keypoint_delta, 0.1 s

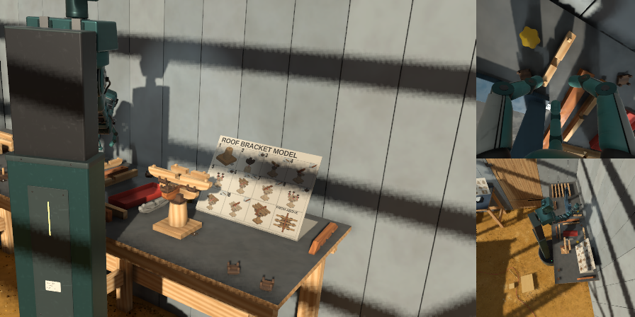R -574 575 1997, 7 99 8, 80 -1 -60, 50, tips 0 -33 152, 29 17 152, -29 17 153. Base. Camera 696, 2 29 96, 100 -7 0

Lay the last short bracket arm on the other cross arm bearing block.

R500506500496501503504501497t500500500i501500500m500500500 B500500500
